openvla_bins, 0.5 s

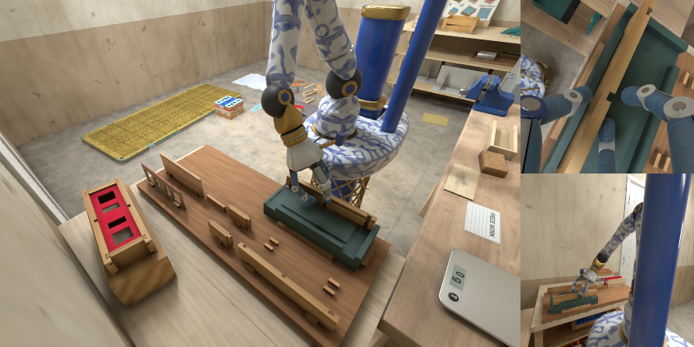R 152 53 606, 45 86 25, -64 51 -58, 34, tips 0 -25 146, 21 13 146, -22 12 146. Base. Camera 544, -1 -76 -65

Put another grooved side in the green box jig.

126 111 110 128 128 128 62 128 128 128 128 128 128 128 128 128 128 128 128
